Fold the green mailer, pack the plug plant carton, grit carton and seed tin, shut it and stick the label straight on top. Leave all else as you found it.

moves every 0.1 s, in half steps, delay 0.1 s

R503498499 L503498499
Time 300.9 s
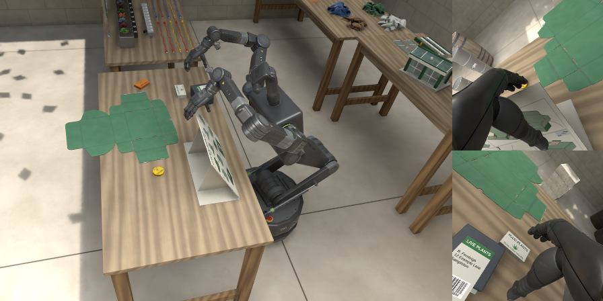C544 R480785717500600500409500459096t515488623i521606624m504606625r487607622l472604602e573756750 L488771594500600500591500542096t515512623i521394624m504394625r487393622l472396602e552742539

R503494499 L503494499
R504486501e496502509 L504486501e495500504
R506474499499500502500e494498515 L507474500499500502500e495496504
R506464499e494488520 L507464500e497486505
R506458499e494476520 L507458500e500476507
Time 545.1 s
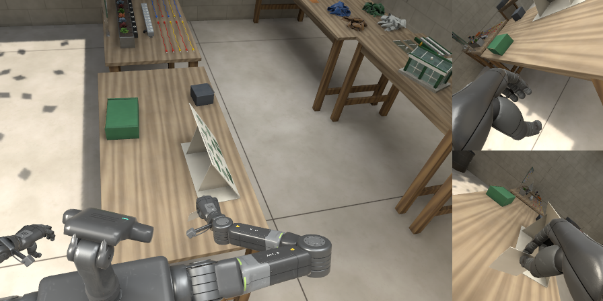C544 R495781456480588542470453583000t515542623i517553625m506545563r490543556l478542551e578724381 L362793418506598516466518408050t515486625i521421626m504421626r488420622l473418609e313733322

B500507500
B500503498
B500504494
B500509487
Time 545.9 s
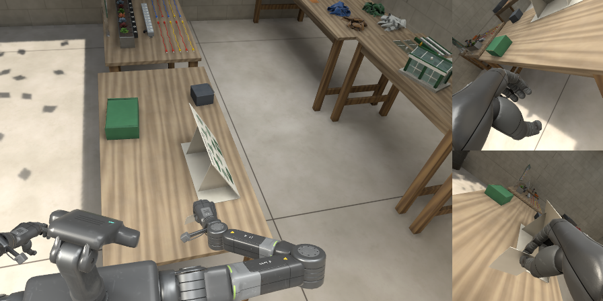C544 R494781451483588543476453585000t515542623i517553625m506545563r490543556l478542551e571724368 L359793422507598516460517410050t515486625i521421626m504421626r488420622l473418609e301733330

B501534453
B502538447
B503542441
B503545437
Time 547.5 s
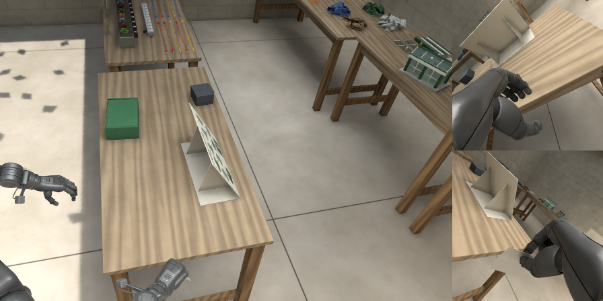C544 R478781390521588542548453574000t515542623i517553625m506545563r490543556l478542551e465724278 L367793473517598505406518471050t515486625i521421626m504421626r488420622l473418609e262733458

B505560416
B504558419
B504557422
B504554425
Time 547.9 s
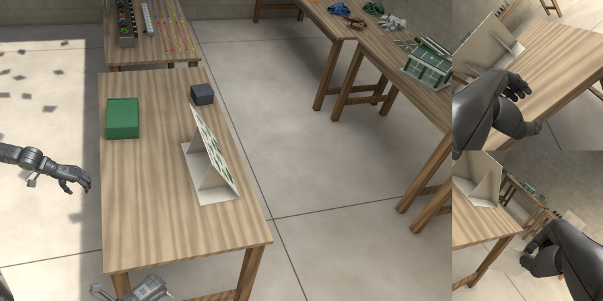C544 R466781378531588535565453560000t515542623i517553625m506545563r490543556l478542551e425724271 L378793485517598501402517494050t515486625i521421626m504421626r488420622l473418609e271733495

B503551429
B503547433
B503544439
B502540445
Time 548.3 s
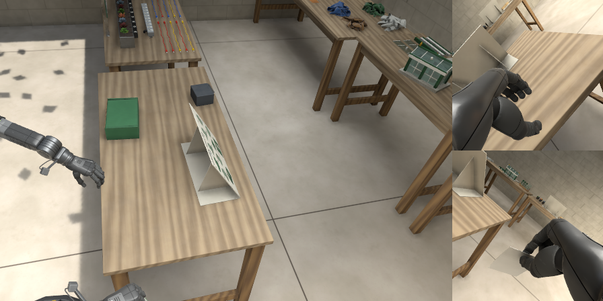C544 R452781370537588528575453546000t515542623i517553625m506545563r490543556l478542551e393724273 L388793493517598497403518514050t515486625i521421626m504421626r488420622l473418609e285733523

B501536450
B501531456
B501527463
B501522469
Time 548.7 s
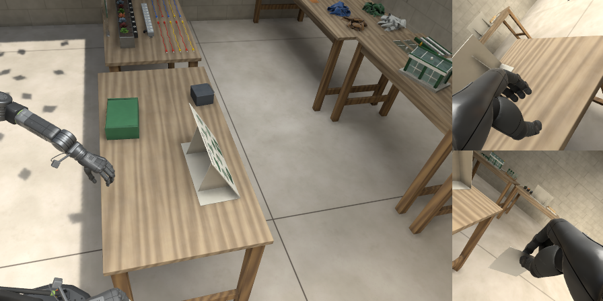C544 R442781366541588523581453535000t515542623i517553625m506545563r490543556l478542551e371724278 L396793496517598495406518528050t515486625i521421626m504421626r488420622l473418609e298733540

B501517476
B500512483
B500507491
B500503497
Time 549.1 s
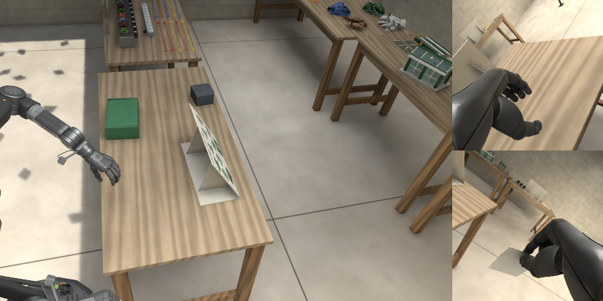C544 R438781365542588520583454530000t515542623i517553625m506545563r490543556l478542551e363724281 L400793498516598494408517534050t515486625i521421626m504421626r488420622l473418609e303733546

B499503499
B498507499
B498512498
B497518497
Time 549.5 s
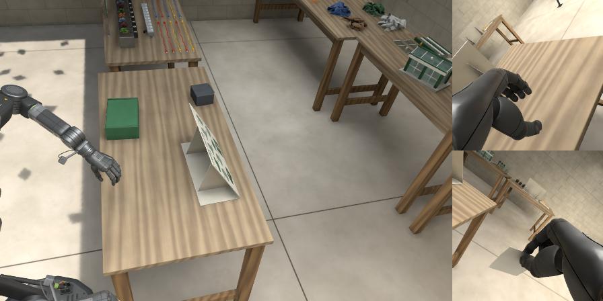C544 R437781365542588520584453529000t515542623i517553625m506545563r490543556l478542551e361724283 L400793498516598494408517534050t515486625i521421626m504421626r488420622l473418609e303733549

B496522496
B496526495
B495530494
B494535493
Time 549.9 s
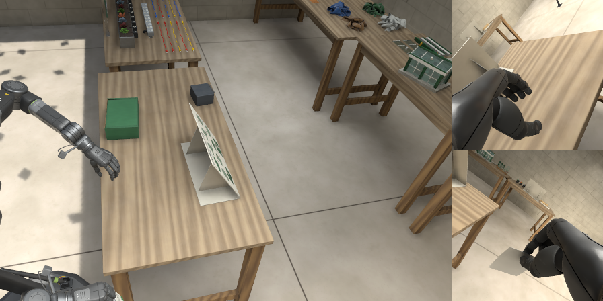C544 R432781373543588520584453528000t515542623i517553625m506545563r490543556l478542551e355724293 L397793507516598494408517535050t515486625i521421626m504421626r488420622l473418609e300733559

B493539493
B493542492
B493546491
B492549491
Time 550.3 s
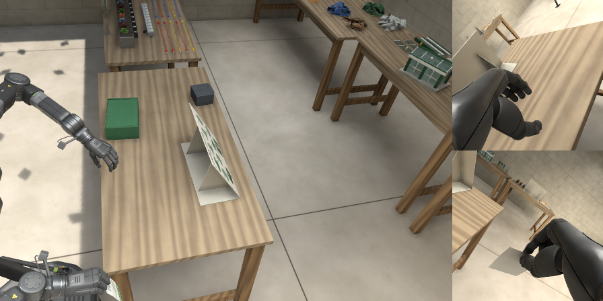C544 R425781386543588518585453526000t515542623i517553625m506545563r490543556l478542551e345724308 L392793521516598493409517537050t515486625i521421626m504421626r488420622l473418609e297733576

B491553490
B491556490
B491558489
B490561489
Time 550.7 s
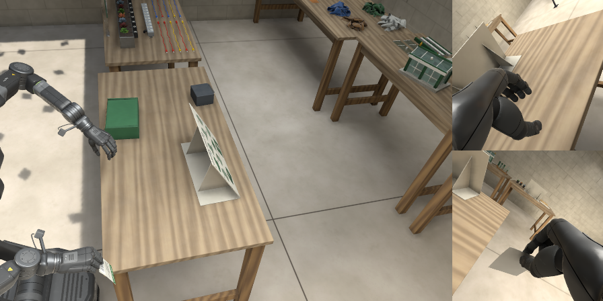C544 R415781404543588517585453524000t515542623i517553625m506545563r490543556l478542551e333724329 L386793539516598493410517540050t515486625i521421626m504421626r488420622l473418609e292733598

B489564488
B489566488
B489567487
B489568487
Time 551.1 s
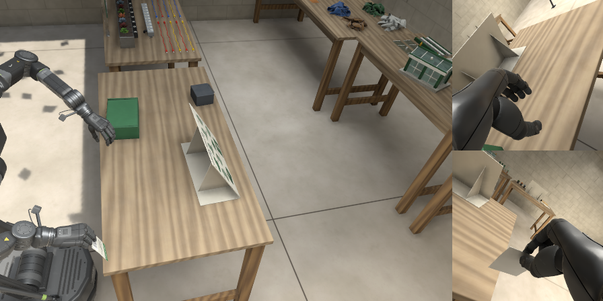C544 R404781426544588516586453521000t515542623i517553625m506545563r490543556l478542551e319724354 L380793562516598492411517543050t515486625i521421626m504421626r488420622l473418609e288733624

B489570487
B489570487
B489571486
B489571486
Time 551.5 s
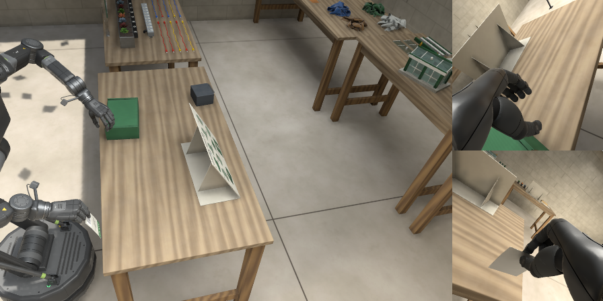C544 R392781450545588514587453517000t515542623i517553625m506545563r490543556l478542551e305724382 L374793587515598492413517547050t515486625i521421626m504421626r488420622l473418609e284733653

B489571487
B488572487
B488570487
B489569487
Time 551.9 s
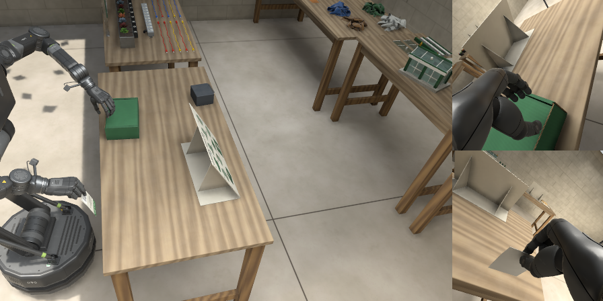C544 R382781475545588512587453514000t515542623i517553625m506545563r490543556l478542551e292724410 L369793613515598491415517550050t515486625i521421626m504421626r488420622l473418609e282733682

B489569487
B489567487
B489565487
B490563488
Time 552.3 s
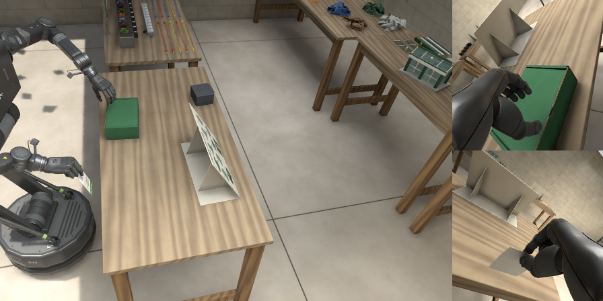C544 R373781499546588510588453511000t515542623i517553625m506545563r490543556l478542551e280724438 L365793638515598490417517553050t515486625i521421626m504421626r488420622l473418609e281733710

B490560489
B491559489
B491555490
B491552490
